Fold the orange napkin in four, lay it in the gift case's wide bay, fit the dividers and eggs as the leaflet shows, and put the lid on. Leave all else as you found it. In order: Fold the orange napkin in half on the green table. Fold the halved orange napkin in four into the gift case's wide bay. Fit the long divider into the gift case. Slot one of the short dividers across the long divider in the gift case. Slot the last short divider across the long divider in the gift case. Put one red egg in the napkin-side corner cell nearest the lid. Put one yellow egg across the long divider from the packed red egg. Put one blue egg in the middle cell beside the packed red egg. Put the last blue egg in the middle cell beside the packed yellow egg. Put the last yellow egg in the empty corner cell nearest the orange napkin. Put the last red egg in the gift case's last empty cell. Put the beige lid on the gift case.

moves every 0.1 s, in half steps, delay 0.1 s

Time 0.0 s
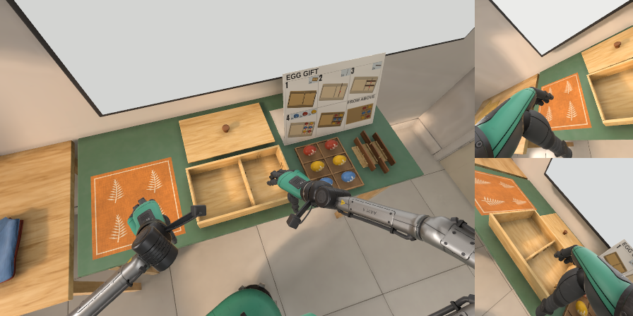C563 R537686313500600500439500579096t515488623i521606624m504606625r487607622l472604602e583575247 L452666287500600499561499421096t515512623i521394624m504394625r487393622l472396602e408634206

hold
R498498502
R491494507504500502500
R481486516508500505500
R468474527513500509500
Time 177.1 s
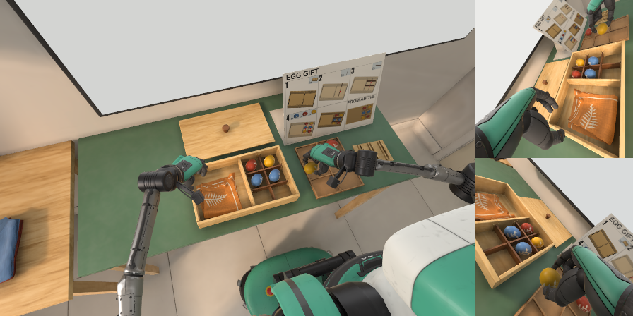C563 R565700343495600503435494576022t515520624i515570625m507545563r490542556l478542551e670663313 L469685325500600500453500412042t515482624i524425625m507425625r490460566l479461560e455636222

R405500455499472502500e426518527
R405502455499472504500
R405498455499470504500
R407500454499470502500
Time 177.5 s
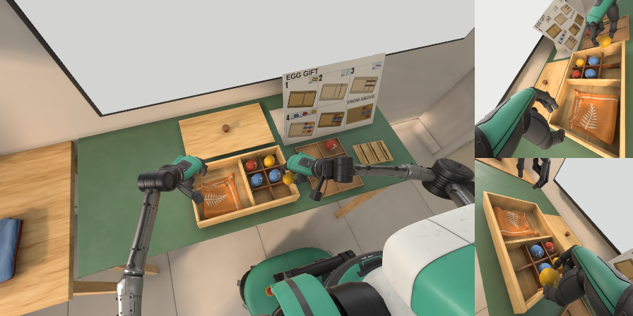C563 R545701333493600501421494560022t515520624i515570625m507545563r490543556l478542551e654667319 L469684325500600500453500412042t515482624i524425625m507425625r490460566l479461560e455636221

R410500457499472502500
R429508466499480502500
R451514476501486502500
R477510487501492502500
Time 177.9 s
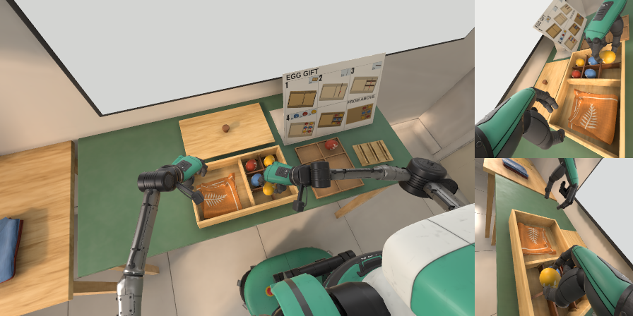C563 R528702324493600499411494545022t515520624i515570625m507545563r490543556l478542551e638669321 L469685325500600500453500412042t515482624i524425625m507425625r490460566l479461560e455636222

R493502496
R500498500499500502500
hold
R502500501
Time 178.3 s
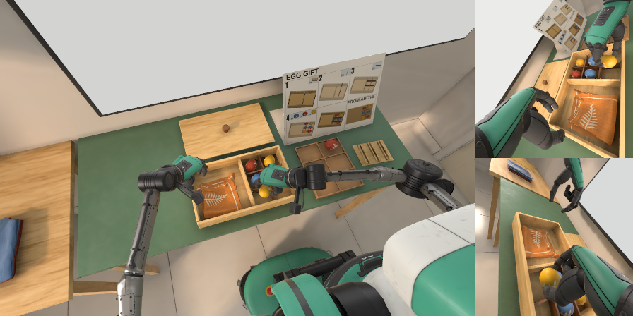C563 R526702323492600500410493543022t515520624i515570625m507545563r490543556l478542551e636670320 L469685325500600500453500412042t515482624i524425625m507425625r490460566l479461560e455636222

hold
R502504501
R500526500e505504497
R501552498498500499500e507512491
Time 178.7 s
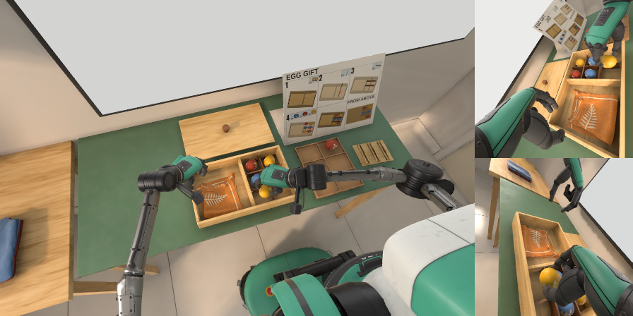C563 R526703323491600500410492543022t515520624i515570625m507545563r490543556l478542551e636670320 L469685325500600500453500412042t515482624i524425625m507425625r490460566l479461560e455636222

R502562499
R502556499
R501542498
R500528500
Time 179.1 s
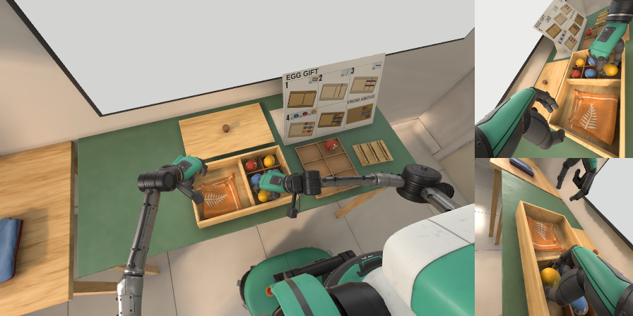C563 R526716323492600498410493543022t515520624i515570625m507545563r490543556l478542551e637673318 L469685325500600500453500412042t515482624i524425625m507425625r490460566l479461560e455636222

R500516500t503515497
R501506498
hold
hold
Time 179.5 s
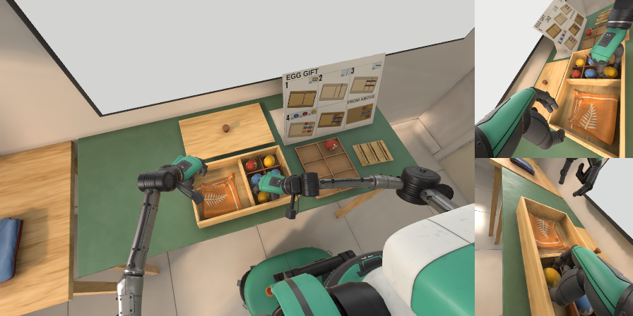C563 R526719323492600498410493543022t515520624i515570625m507545563r490543556l478542551e637675317 L469685325500600500453500412042t515482624i524425625m507425625r490460566l479461560e455636222

Rt501508499i501493499
Rt499500500i500499500
Rt500499500i500501500
Rt500498500i500501500
Rt501497500i500501500
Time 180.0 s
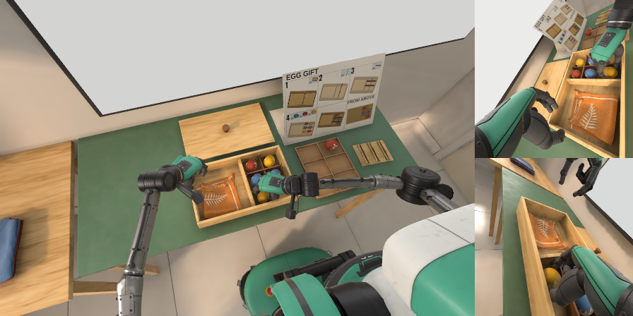C563 R526719323492600498410493543024t514519624i515572626m507545563r490543556l478542551e637675317 L469685325500600500453500412042t515482624i524425625m507425625r490460566l479461560e455636222

Rt501496500i500502500
Rt501496500
Rt501495500
Rt502495500
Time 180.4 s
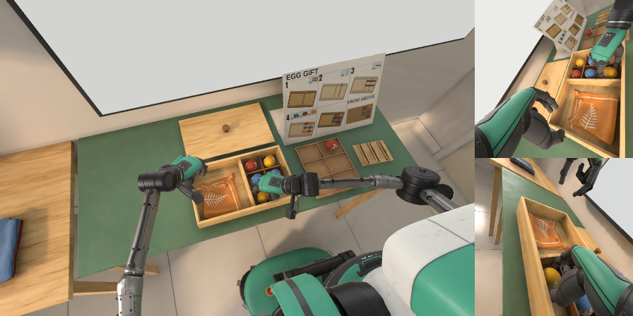C563 R526719323492600498410493543026t514518624i515574626m507545563r490543556l478542551e637675317 L469685325500600500453500412042t515482624i524425625m507425625r490460566l479461560e455636222

Rt502495500
Rt502495500
Rt502494500
R501480496
